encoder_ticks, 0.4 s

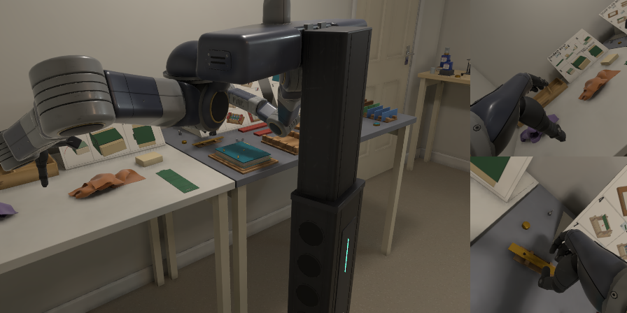R joints 44 49 -42 59 27 -61 7, 635 -424 40, 0 0 -100, 96 -26 0, 17, tips 17 24 107, 17 69 108, 6 44 74, -10 40 66, -21 39 60. L joints 96 103 -114 100 14 30 72, 472 362 223, 47 -28 -84, -72 43 -55, 96, tips 15 12 123, 21 -106 124, 4 -106 125, -13 -107 122, -28 -104 102. Torso joints 633. Base. Camera -441 761 583, 57 -73 -38, -79 -61 -2
2552,2611,1572,2716,2352,1350,2126,17,17,24,107,17,69,108,6,44,74,-10,40,66,-21,39,60,3143,3220,747,3187,2212,2392,2871,96,15,12,123,21,-106,124,4,-106,125,-13,-107,122,-28,-104,102,633,0,0,2048

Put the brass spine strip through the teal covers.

2549,2599,1572,2691,2358,1382,2102,17,17,24,107,17,69,108,6,44,74,-10,40,67,-21,39,60,3143,3220,747,3188,2212,2392,2871,96,15,12,123,21,-106,124,4,-106,125,-13,-107,122,-28,-104,102,633,0,0,2048
